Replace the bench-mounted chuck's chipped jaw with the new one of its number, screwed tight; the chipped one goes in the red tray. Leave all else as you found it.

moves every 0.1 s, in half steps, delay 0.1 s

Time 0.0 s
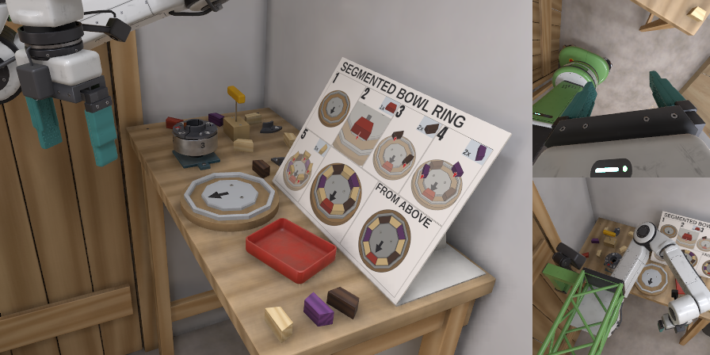C528 R438569396505600501586496449094e473521468

hold
B502499503
B509496512
B517493522
B524491532
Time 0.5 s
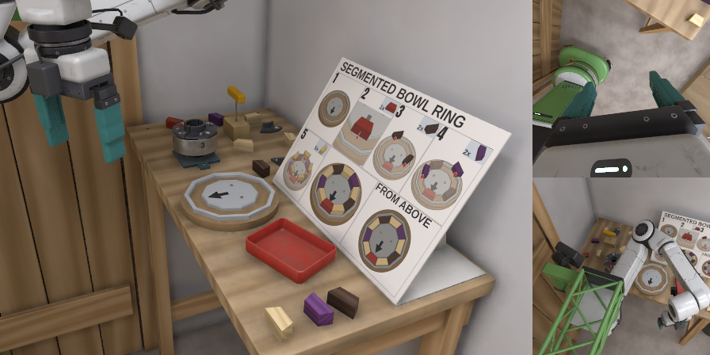C528 R443569401505600502588496452094e475521474

B529489540
B533487545
B535486548
B535486548
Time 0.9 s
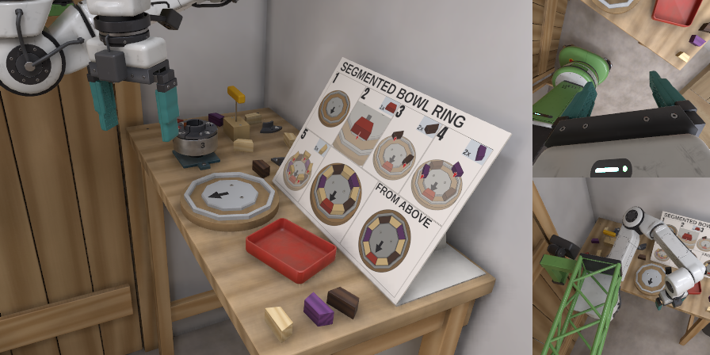C528 R458569420505600502593496464094e479521497

B533487544
B528489538
B522491530
B514494519
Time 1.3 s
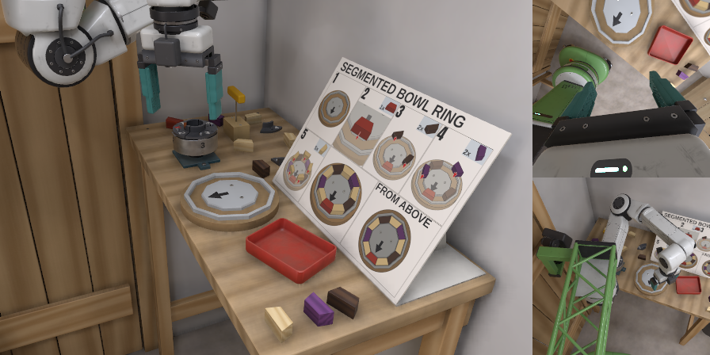C528 R469569438504600503597496475094e481521516

B505497508
B499497505
B495493510
B492489516
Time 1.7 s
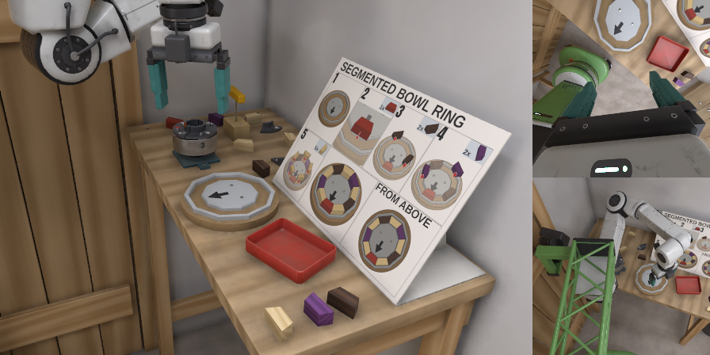C528 R470569440504600503598496478094e480521519

B489485522
B486480529
B483475535
B480472540
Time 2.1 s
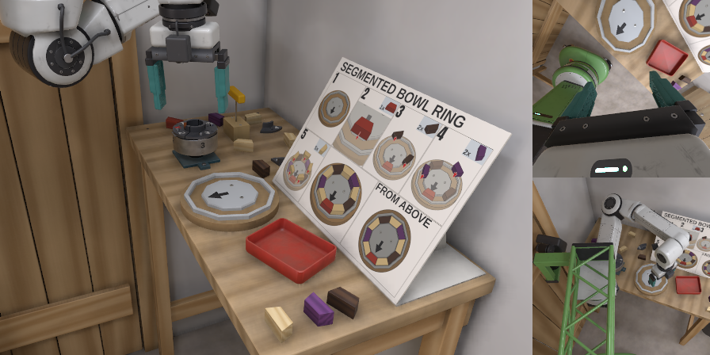C528 R469569440504600503599496487094e472521520

B478469546
B476465551
B474461554
B473459558
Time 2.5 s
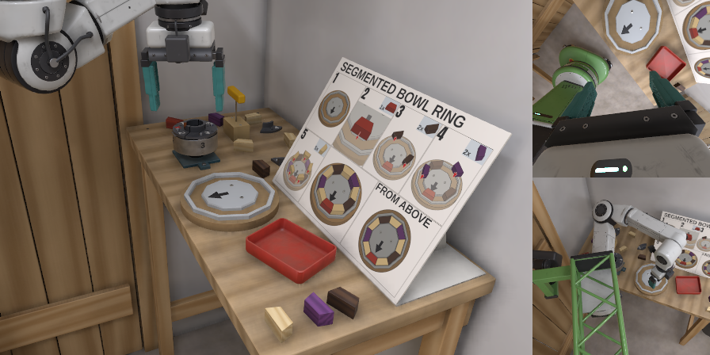C528 R467569440504600504600496502094e458521519

B472458561
B472456562
B471455563
B470455564
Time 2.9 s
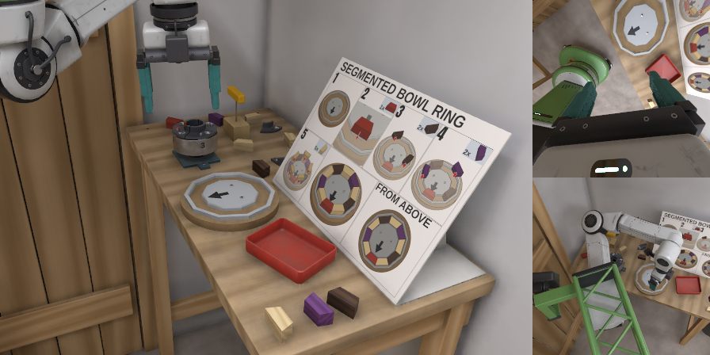C528 R465569440503600504598496521094e442521516

B471455564
B472456563
B472457561
B472459558
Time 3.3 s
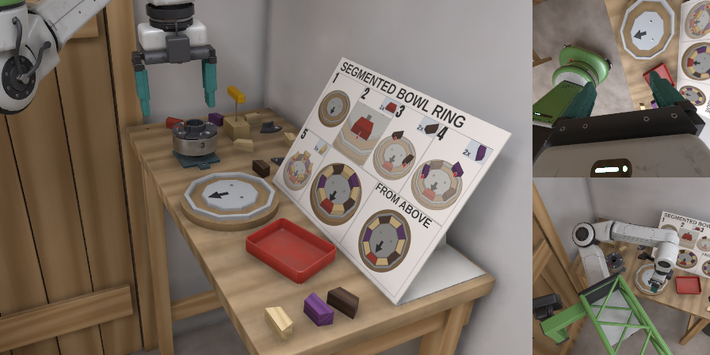C528 R463569439502600505592496540094e425521510

B474461555
B476464552
B478467547
B480470542
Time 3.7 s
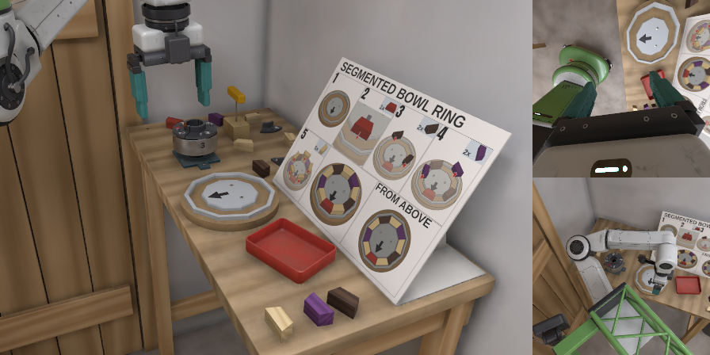C528 R462569438501600505584496554094e413521502

B483474537
B486479531
B488483525
B491487518
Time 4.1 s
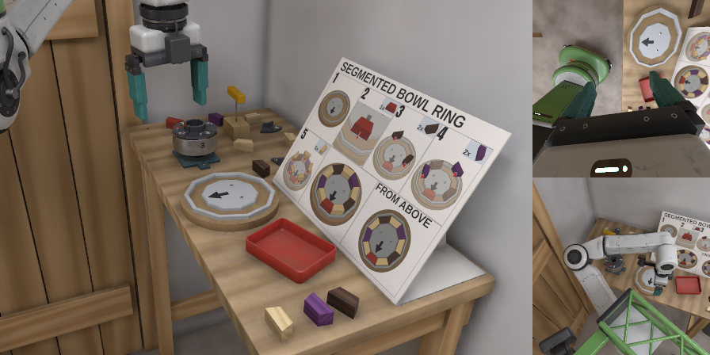C528 R461569438501600505579496562094e406521496

B494492512
hold
hold
hold
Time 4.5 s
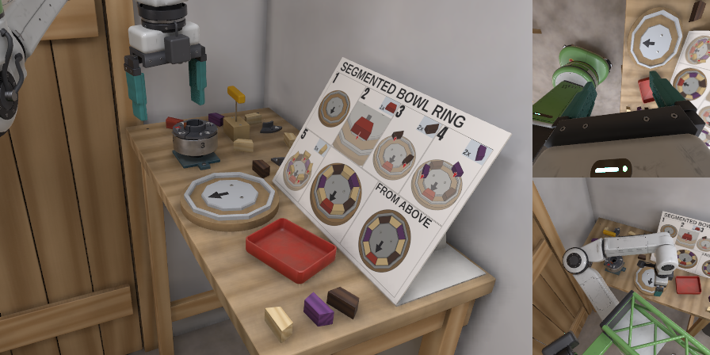C528 R461569438500600505577496563094e405521495

hold
E499499
E485492
E459478
E425460
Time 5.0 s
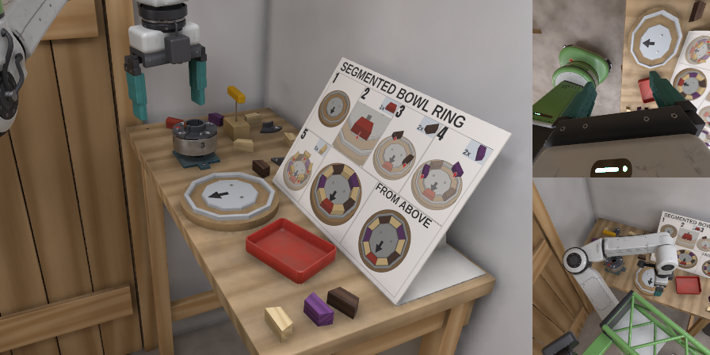C528 R461569438500600505577496563094e405521495

E394444
E373432
E365427
E370430
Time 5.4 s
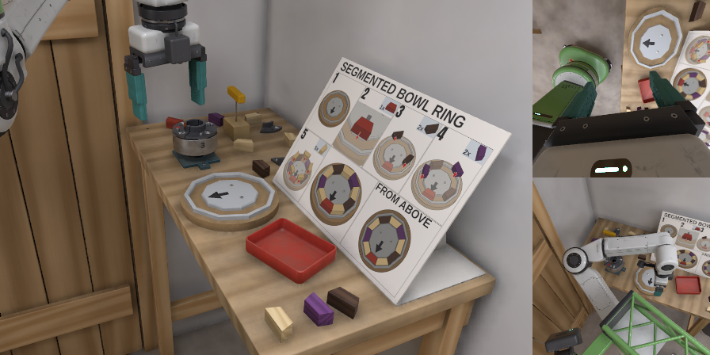C528 R461569438500600505577496563094e405521495

E390441
E421458
hold
hold
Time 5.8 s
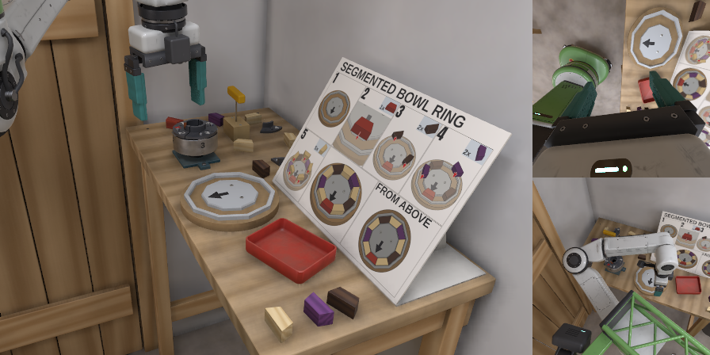C528 R461569438500600505577496563094e405521495

hold
hold
hold
hold
hold
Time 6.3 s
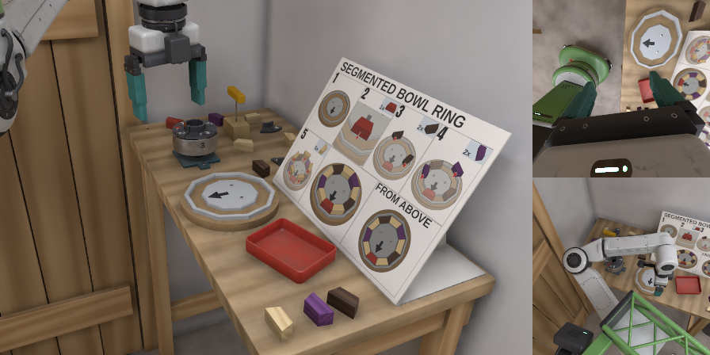C528 R461569438500600505577496563094e405521495

E500494
E500473
E500443
E500417
E500408
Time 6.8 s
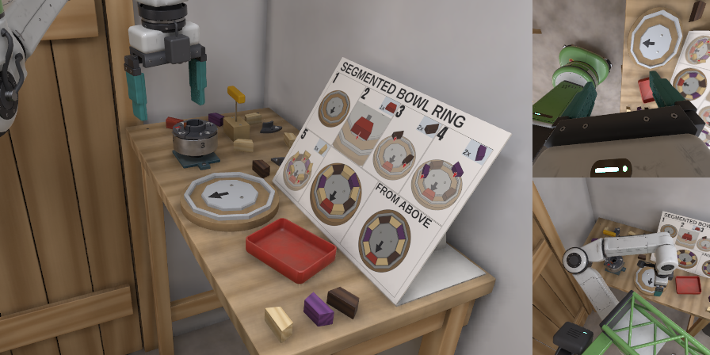C528 R461569438500600505577496563094e405521495

E500422
hold
hold
hold
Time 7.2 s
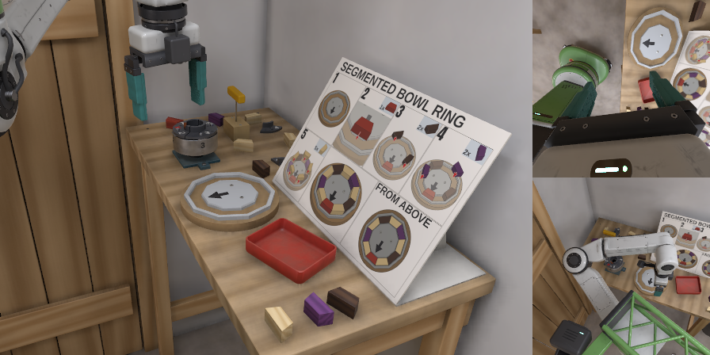C528 R461569438500600505577496563094e405521495

hold
hold
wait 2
R501496507500498500500
R504490520501494498500
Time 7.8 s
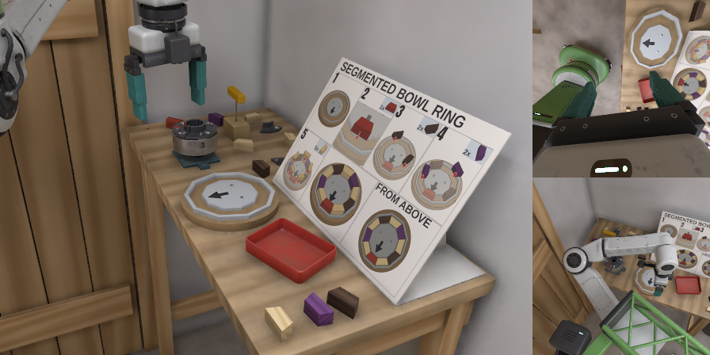C528 R461569438500600505577496563094e405521495

R507480537502486496500
R510470553503482495500
R515462576505476489500
R520458593506470483500e440494496
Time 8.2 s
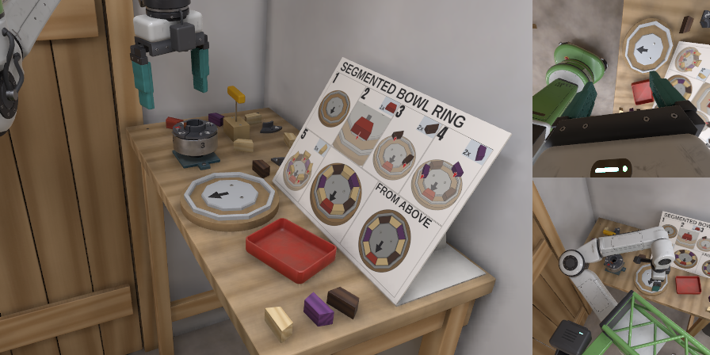C528 R463564447503600507570493571094e397521495

R523460606510466478500e438496495
R524466613514466476500e443498493
R527474617516466475500e450502494
R526480618516466475500e458506496
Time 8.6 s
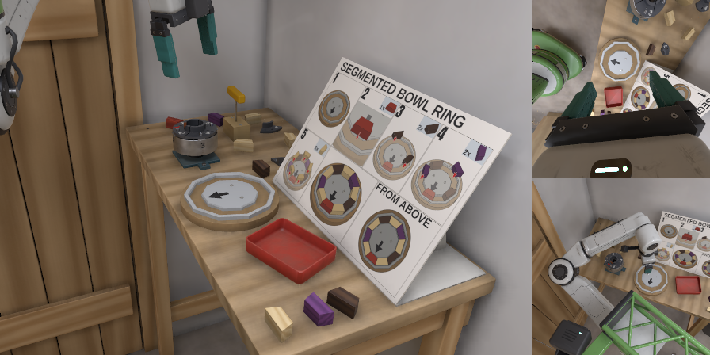C528 R468556470516597516548478585094e385521494

R525490620513466477500e470512499
R522500621509466480500e479514501
R522510617508468484500
R521518614503468488500
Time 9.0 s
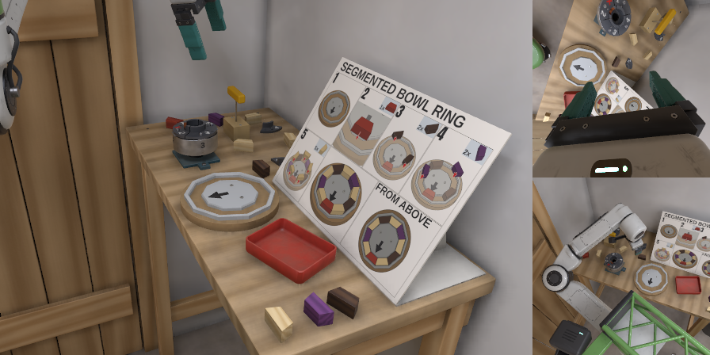C528 R473555496525592529522465591094e381524495

R520528611497468492500
R518538606492468494500e525524512
R517542594487470500500
R514544582480472506500
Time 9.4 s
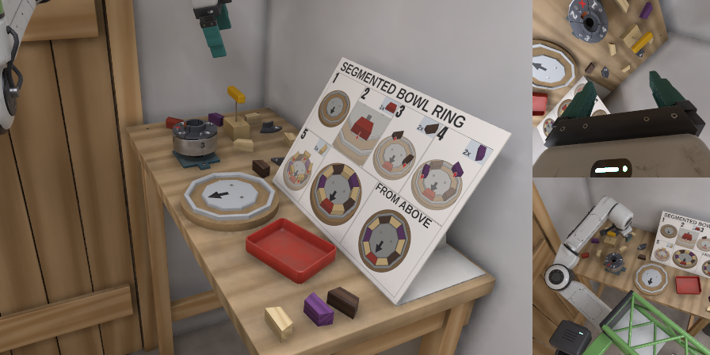C528 R477561519522592531498469595094e386529497

R511546570476474509500
R510544562474476512500
R510544558474476512500
R511546556474476512500
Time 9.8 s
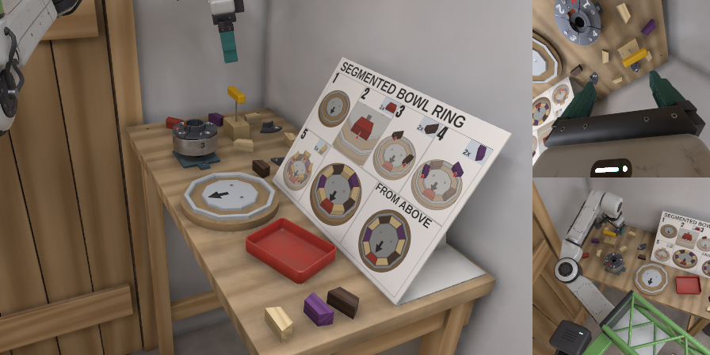C528 R479570534510598516481486597094e399535499

R509552551479478512500
R509560542482478509500
R506562529488482507500
R505560518494486504500e529522500
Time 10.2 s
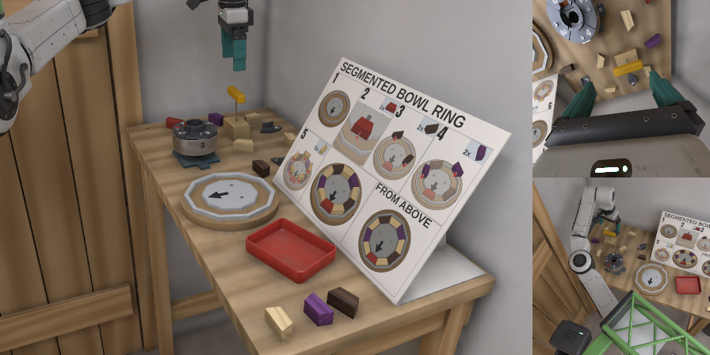C528 R481580543502600503468498595094e411539499

R503546508
R501532503500498500500
R500518500
R501508498
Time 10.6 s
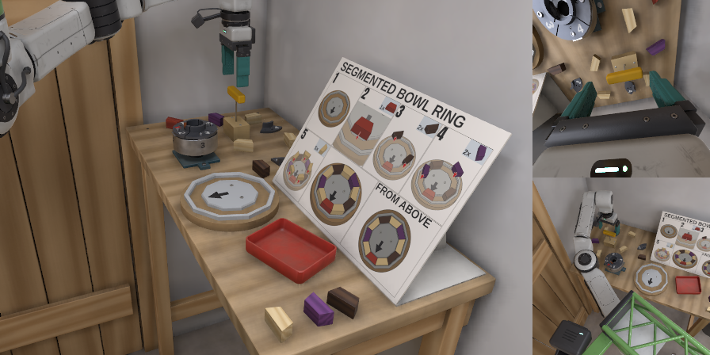C528 R481591546500600500462500592094e414544499

hold
R500500500
hold
hold
R503510504504496500500
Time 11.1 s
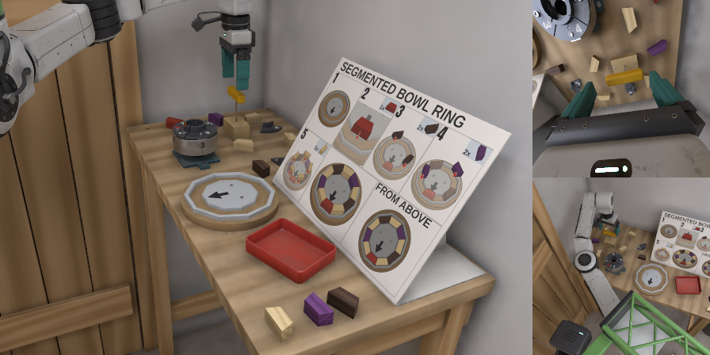C528 R481592546500600500462500592094e414544499

R504522506507492499500
R503536508507492499500
R503542508505494498500
R502536505
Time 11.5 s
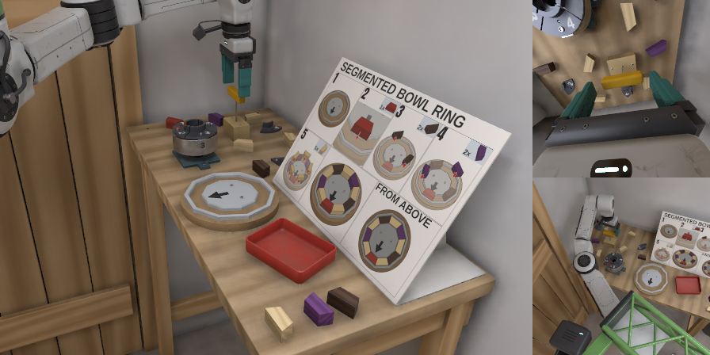C528 R482597547501600504457497590094e413546500

R499524502
R500512500
R500504500
hold
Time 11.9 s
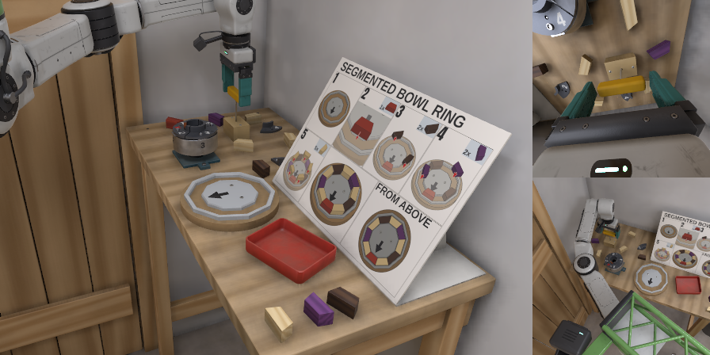C528 R482602548501600505457496590094e413550500

R500500500500500500460
R500500500500500500460
R500500500500500500460
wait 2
R501498498500500500460
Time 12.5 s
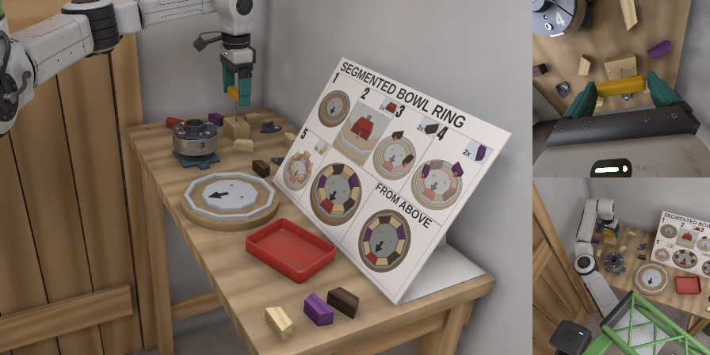C528 R482602548501600505457496590079e413550500

R501498498500500500460
R500498500500500500490
R500498500500500500490
R500498500500500500490
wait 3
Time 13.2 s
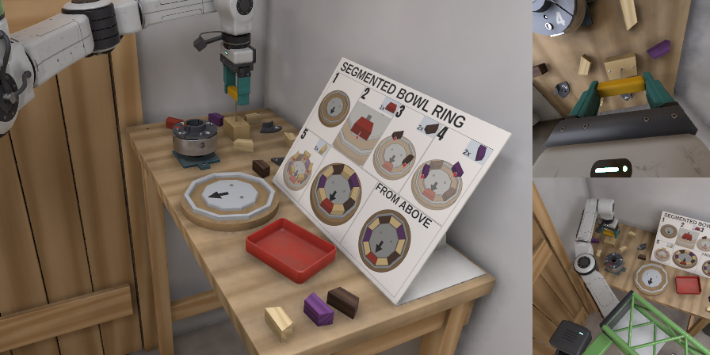C528 R482602548501600505457496590075e413550500

hold
hold
hold
R498498499
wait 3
R499486497
R499468497
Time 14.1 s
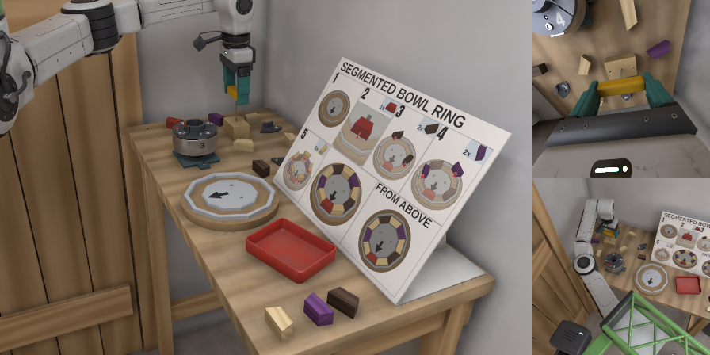C528 R482602548501600505457496590075e412549500

R496442494499504502500
R493428488499514502500
R478438472499538502500e471462502
R469460459497562501500
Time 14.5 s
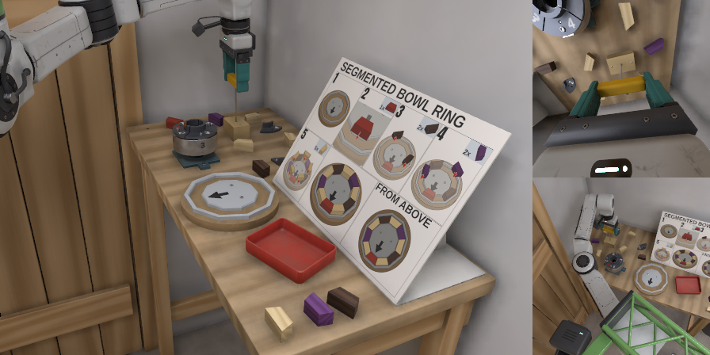C528 R481592547501600505461496592075e412545500

R462474453497574501500
R463478452497578501500
R461478451497578501500e443492499
R460478453496578503500e446490497
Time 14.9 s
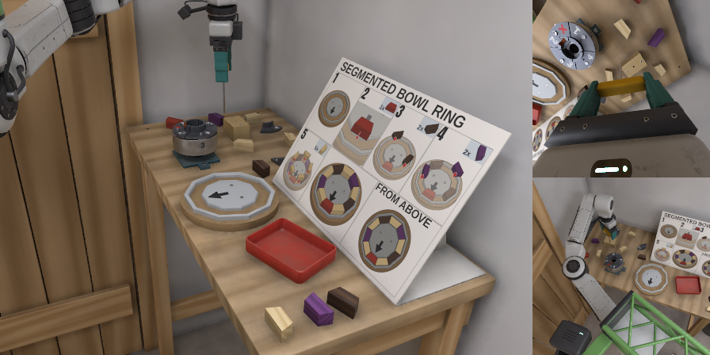C528 R473584536503600503517497598075e397541500

R460476453499578502500e451492497
R460476453499578502500e453496496
R459476452499578502500e451488492
R460476453499578502500e452472489
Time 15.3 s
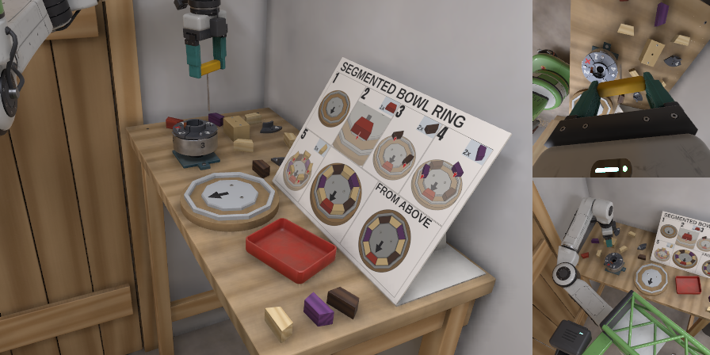C528 R464579526502600501569498573075e386539499

R460476453499578502500e453472487
R462478453499576502500e455464483
R462480453499576502500e458468482
R463484456499572502500e462486487
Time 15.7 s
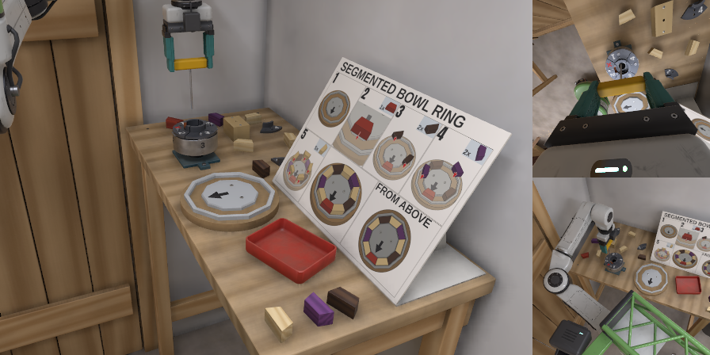C528 R456575516501600500597499524075e376532496

R473502467499554502500
R483518479499532502500
R492524489499516502500
R497522496500506500500
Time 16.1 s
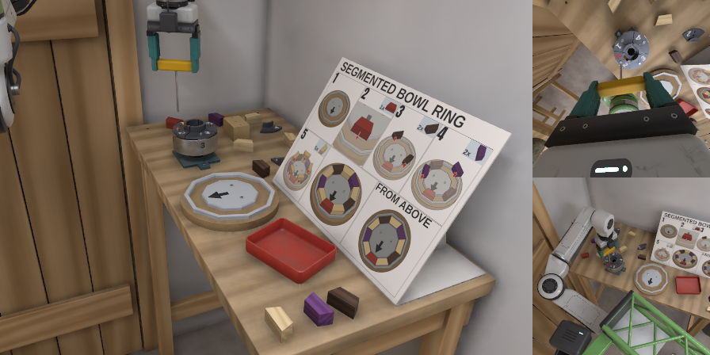C528 R451576510500600500599500489075e371534495

R500514500
R500506500
hold
hold
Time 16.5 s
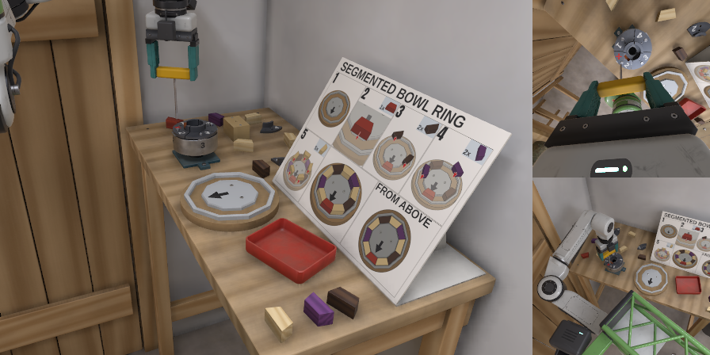C528 R450579510500600500599500488075e371536495

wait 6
R501508498
R502514496500498500500
R502518496500496500500
R502516496500494500500
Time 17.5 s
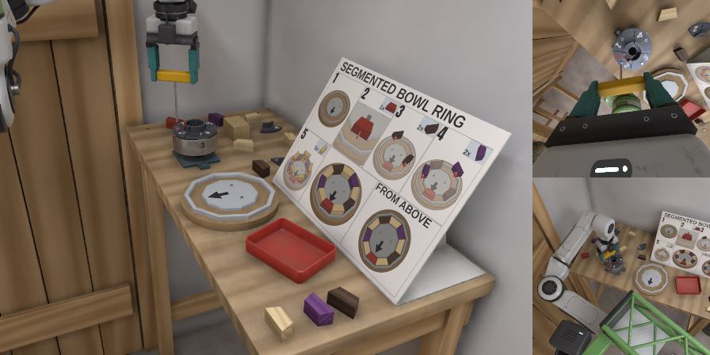C528 R451581510500600500599500490075e371537496

R501510498
R500506500
R500508500
R498512499
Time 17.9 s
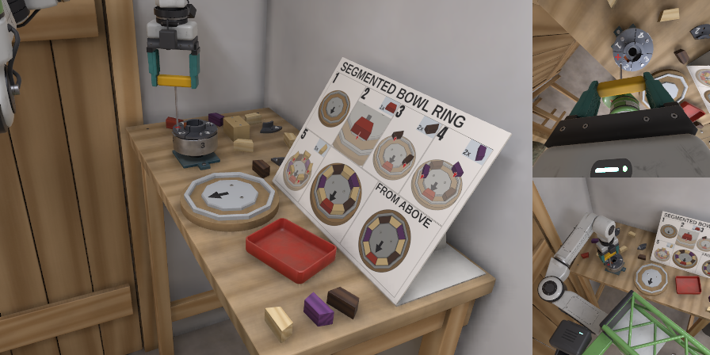C528 R451583510500600500600500491075e371539496

R498508499e496498498
R500504500
R500502500
R500504500
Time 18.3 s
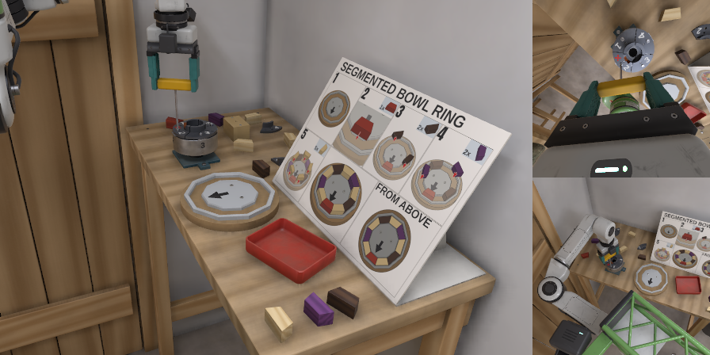C528 R451585510500600500600500491075e370539496

hold
hold
R501500498502456501500
R501500498502414501500e499486497
R502500501500398500500
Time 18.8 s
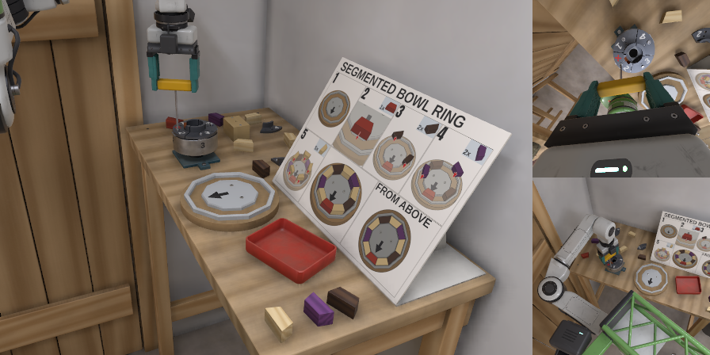C528 R451585509500600500599500513075e370538496

R502500501500396500500e502480496
R502500501500396500500
R499500502500396500500e500482496
R499500502500396500500
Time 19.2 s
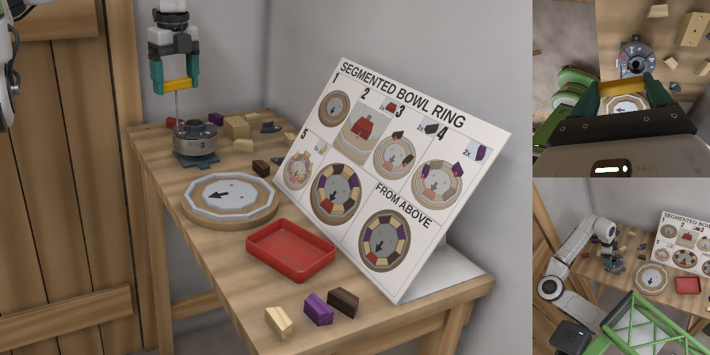C528 R451585510500600500563500578075e370534495

R499500502500396500500e500480496
R499500502499396502500
R499500502499396502500e501476494
R499500502500396500500
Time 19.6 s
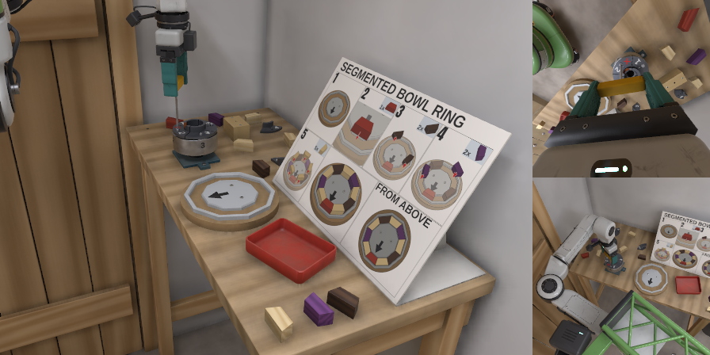C528 R451585510500600500491500600075e370530494

R497500501500394500500e499478493
R498500499499394502500
R498500499501396503500e503474493
R498500499501396503500
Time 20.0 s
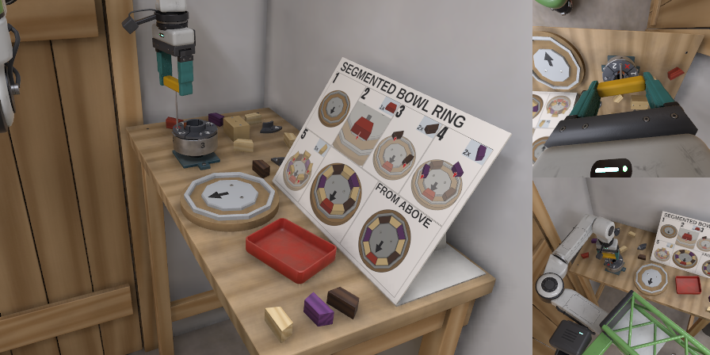C528 R451585510500600500424500564075e370525492

R498500499500396500500e498500499
R498500499500396500500
R498500499500396500500
R498500499500396500500e499504502
